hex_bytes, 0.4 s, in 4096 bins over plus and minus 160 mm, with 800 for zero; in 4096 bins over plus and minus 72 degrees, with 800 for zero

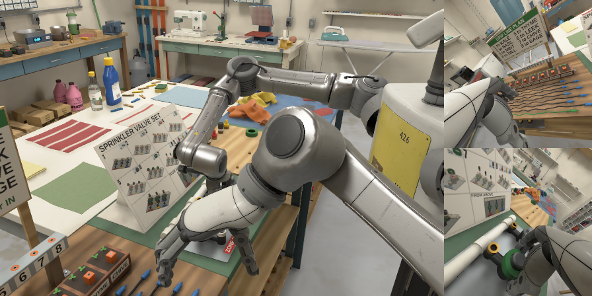R -12 665 930, 1 100 -1, 26 1 96, 64, tips 12 11 134, 25 91 136, 7 91 136, -11 43 71. L -14 389 381, 0 100 0, 100 0 4, 104, tips 9 10 133, 25 -112 135, 7 -113 135, -11 -113 131. Base. Camera 1567, 0 46 89, 100 -1 0

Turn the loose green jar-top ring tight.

7F88067F77FF804311625800800800800800800800800800800800800800800800800800800000800800800800800800800800800800800800800800800
